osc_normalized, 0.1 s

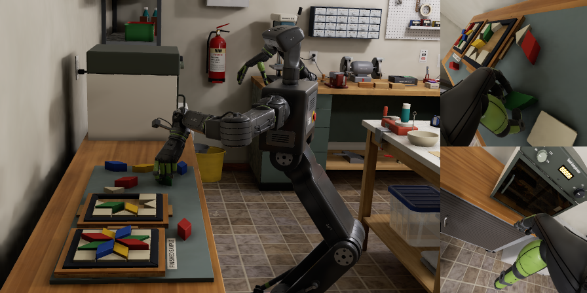R 249 -321 261, -1 0 -100, 97 26 -1, 96, tips 15 -12 123, 21 106 124, 4 106 125, -13 107 122, -28 104 102. L 332 464 23, 0 1 -100, -11 -99 -1, 17, tips 17 -24 107, 17 -69 107, 6 -44 68, -10 -40 61, -21 -39 55. Base. Camera -382 2106 615, 29 -92 -25, -95 -31 4

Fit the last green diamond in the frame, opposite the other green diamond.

[0.000, 0.000, 0.000, 0.000, 0.000, 0.000, -1.00, 0.000, 0.000, 0.000, 0.000, 0.000, 0.000, 0.000, 0.000, 0.000, 0.000, 0.000, 0.000, 0.000, 0.000, 0.000, 0.002, 0.007, 0.039, 0.000, 0.000, 0.000, 0.94, 0.000, 0.000, 0.000, 0.000, 0.000, 0.000, 0.000, 0.000, 0.000, 0.000, 0.000, 0.000, 0.000, 0.000, 0.000, 0.000, 0.000, 0.000]
